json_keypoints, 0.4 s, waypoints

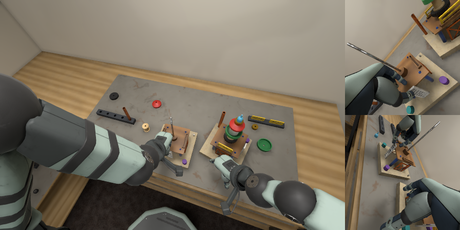R 391 -153 96, -1 1 -100, 72 69 0, 58, tips 13 -9 104, 13 86 105, 5 37 62, -8 34 55. L 413 37 118, 3 -1 -100, -100 -8 -3, 9, tips 13 -24 104, 13 -55 105, 5 -37 62, -8 -34 55. Base. Camera 219 -87 675, 50 23 -83, 32 -94 -7
{"right": {"points": [391.8, -153.7, 215.8, 362.4, -179.5, 95.9, 418.8, -125.6, 95.8], "thumb": [12.8, -8.9, 103.8], "index": [12.7, 86.5, 104.7], "middle": [5.2, 36.9, 62.2], "ring": [-8.3, 33.6, 55.3]}, "left": {"points": [409.2, 38.4, 238.1, 398.0, 36.1, 117.8, 427.3, 38.3, 118.6], "thumb": [12.9, -23.8, 104.3], "index": [12.7, -54.8, 105.1], "middle": [5.5, -36.8, 62.0], "ring": [-8.2, -33.9, 55.0]}, "base": [0.0, 0.0, 0.000]}

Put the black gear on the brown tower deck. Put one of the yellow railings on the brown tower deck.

{"right": {"points": [394.9, -215.6, 236.6, 364.1, -226.2, 116.8, 416.9, -189.8, 117.1], "thumb": [12.8, -1.2, 105.5], "index": [12.7, 80.7, 106.0], "middle": [5.5, 36.4, 63.1], "ring": [-8.3, 33.6, 55.4]}, "left": {"points": [409.9, 50.3, 266.3, 396.9, 48.4, 146.0, 427.6, 50.4, 146.6], "thumb": [12.8, -23.2, 104.3], "index": [12.7, -56.3, 105.1], "middle": [5.4, -36.2, 61.5], "ring": [-8.2, -33.9, 55.1]}, "base": [0.0, 0.1, 0.001]}
